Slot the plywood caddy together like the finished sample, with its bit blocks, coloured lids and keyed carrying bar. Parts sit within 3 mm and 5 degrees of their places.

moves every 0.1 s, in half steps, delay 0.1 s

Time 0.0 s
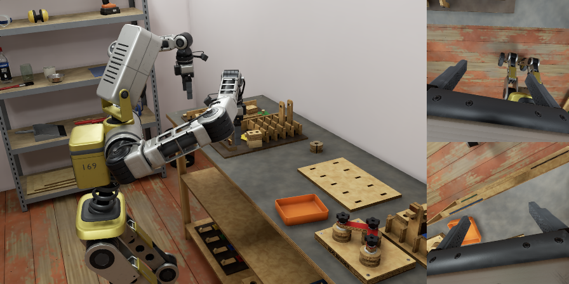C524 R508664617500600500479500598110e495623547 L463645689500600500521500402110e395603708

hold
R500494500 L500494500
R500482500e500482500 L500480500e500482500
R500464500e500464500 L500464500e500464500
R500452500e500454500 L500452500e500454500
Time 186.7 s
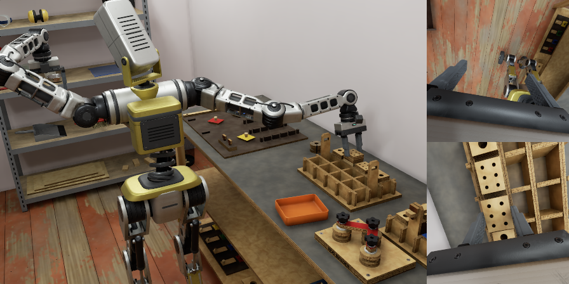C524 R622697636511596473408500461047e545651636 L328630671500600500591500541110e322588600

R500534502
R500518500
hold
hold
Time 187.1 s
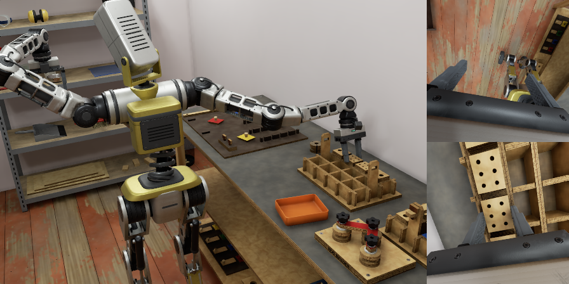C524 R622702636512595473408500461047e545654637 L328630671500600500591500541110e322588600

hold
R500502500
R498500500500500500512
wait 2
R500500500
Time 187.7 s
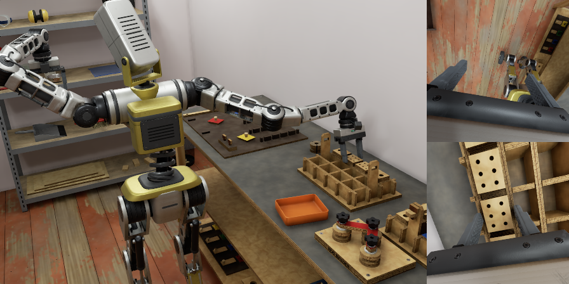C524 R622702636512595473408500461059e545654637 L328630671500600500591500541110e322588600

R500496500
R500482500
R500460500
R500432500
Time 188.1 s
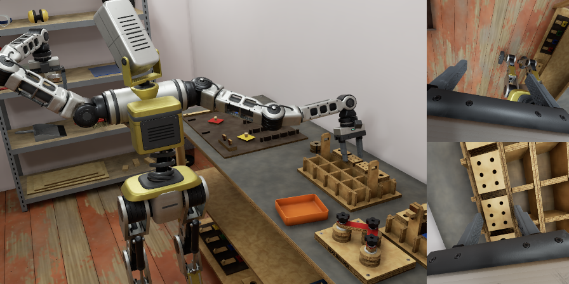C524 R621700636512595473408500461059e545653636 L328630671500600500591500541110e322588600

R500410500
R500402500
R500406502
R500428500
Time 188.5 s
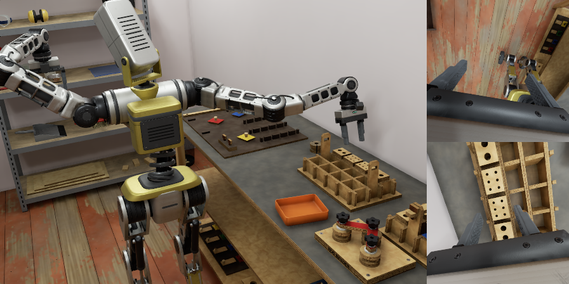C524 R622681636512595473408500461059e546644635 L328630671500600500591500541110e322588600

R500454498e506480508
R500480498e504494506
R502496502
hold
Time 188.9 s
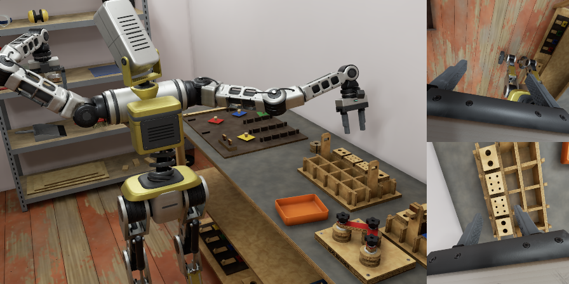C524 R621672636511596473408500461059e547639636 L328630671500600500591500541110e322588600

R500500500
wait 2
B503500500
B513500500
B528500500
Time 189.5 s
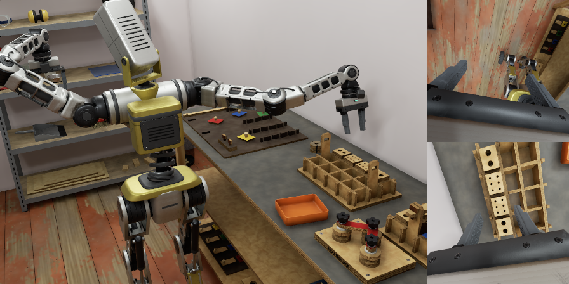C524 R621672636511595473408500461059e547638637 L328630671500600500591500541110e322588601

B542500500
B553500500
B559500500
B561500500
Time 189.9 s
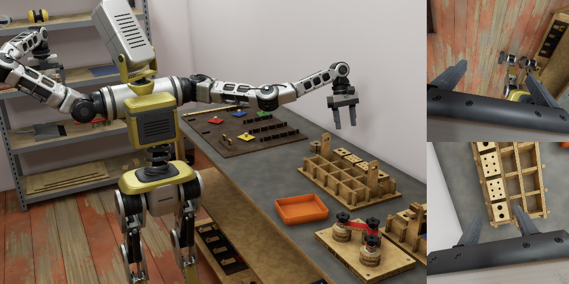C524 R615672651511596473408500461059e540638651 L322630686500600500591500541110e315588615

B559500501
B553500501
B543500500
B530500500
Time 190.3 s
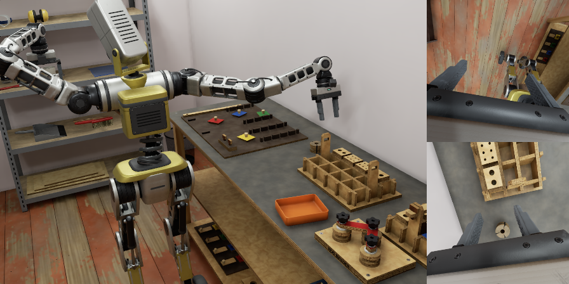C524 R604672675512595472408500461059e530638675 L311630709500600500591500541110e305588638

B515500500
hold
hold
hold
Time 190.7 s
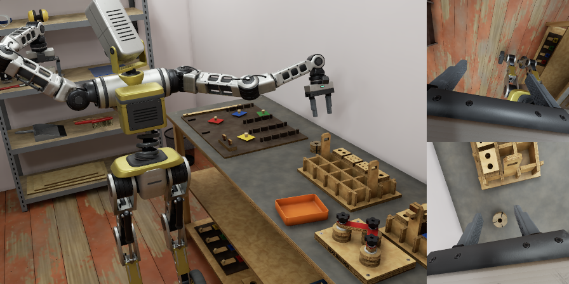C524 R601672683512595472408500461059e527638682 L307630717500600500591500541110e301588646

hold
hold
hold
R500500502500498500477
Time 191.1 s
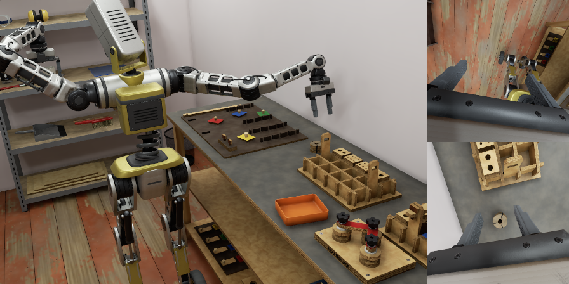C524 R601672682512595473408500461059e527638682 L308630716500600500591500541110e302588646

R495504520502492500500
R488508541502484502500
R478514571504472502500
R471518595504462502500
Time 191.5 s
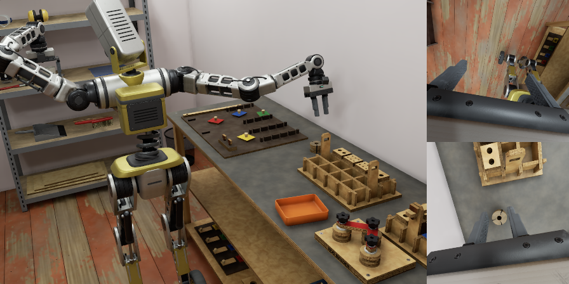C524 R600673685513596474410500457036e526640681 L308630716500600500591500541110e302588646

R466520608506458504500
R466520614506454504500e503534518
R465522618506452506500e506530528
R464522616504454506500e508518531
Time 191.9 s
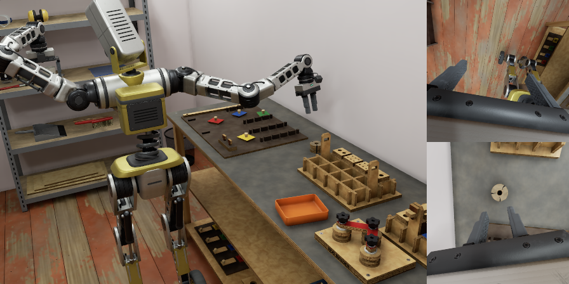C524 R593677708517597482428500430036e526647682 L308630716500600500591500541110e302588646

R462520616504454506500e509490521
R460520614506454506500e511478519
R454520612504454506500e513478525
R450522609504454508500e512480531
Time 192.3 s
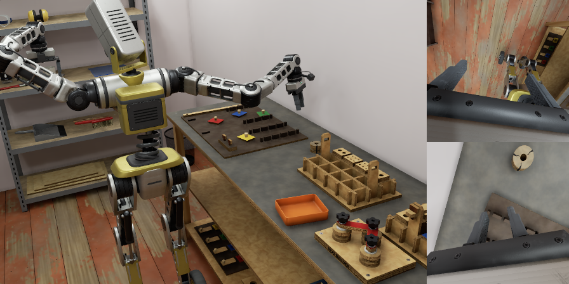C524 R585682733518598491456500410036e528647687 L308630716500600500591500541110e302588646

R444522607504454508500e510490535
R438520603502454508500e510504545
R430520600502456506500
R427520596502456506500
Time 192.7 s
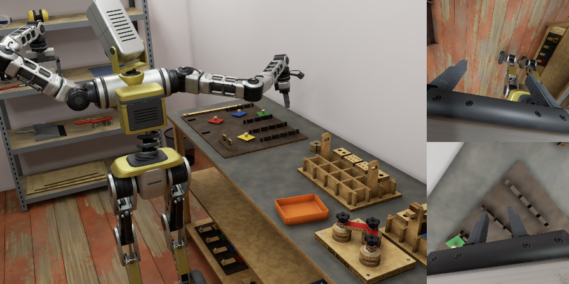C524 R573686756514599498489499401036e530645695 L308630716500600500591500541110e302588646

R423520592500456508500
R419518590500458508500e505500556
R417518588500458506500e503502558
R415518586500458506500e501498562
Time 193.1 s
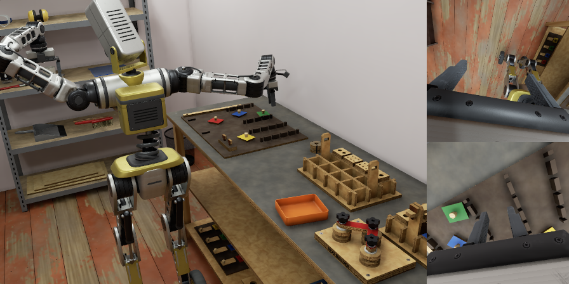C524 R556691776510600501521499402036e532645706 L308630716500600500591500541110e302588646

R413520581498458506500
R413520581498458506500
R416520580498458506500
R418522580498460506500
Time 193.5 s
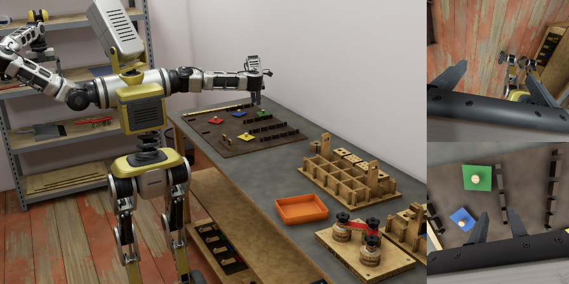C524 R538695794505600502551499414036e531642721 L308630716500600500591500541110e302588646

R424528574498464506500
R434534565498468504500
R456536542498478502500
R477532521498488502500
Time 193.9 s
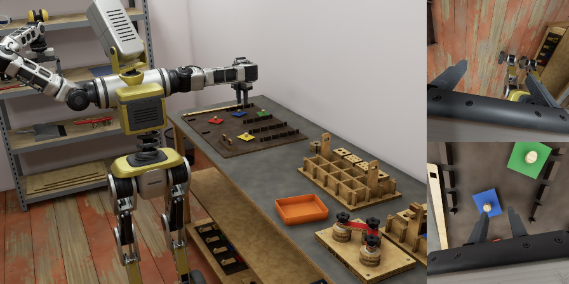C524 R521701810501600501572500431036e527637738 L308630716500600500591500541110e302588646

R492520508500496502500
hold
hold
hold
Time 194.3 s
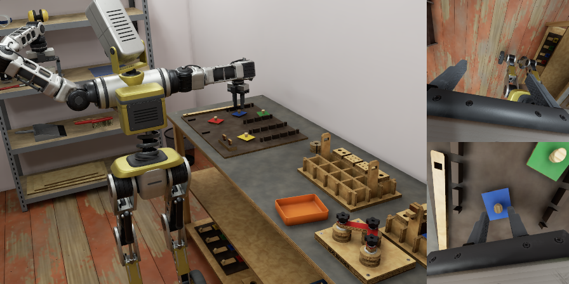C524 R518706813500600500576500435036e525636742 L308630716500600500591500541110e302588646

R502508500
R502520500
R502534500
R502538500
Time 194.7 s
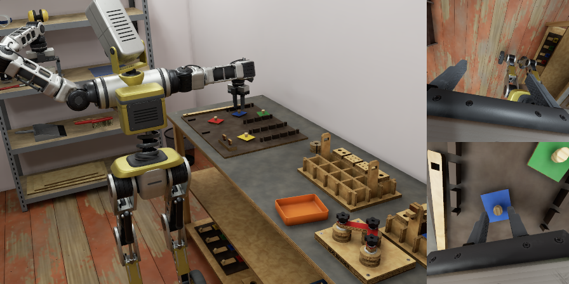C524 R518708813500600500576500435036e525636743 L308630716500600500591500541110e302588646

R500528500
R500512500
hold
hold
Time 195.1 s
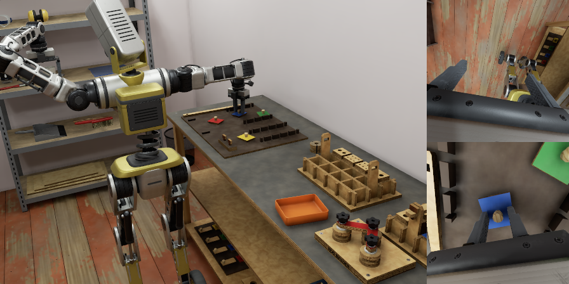C524 R518713813500600500576500435036e524636744 L308630716500600500591500541110e302588646

R500500500502502500464
hold
R500500500500500500500
hold
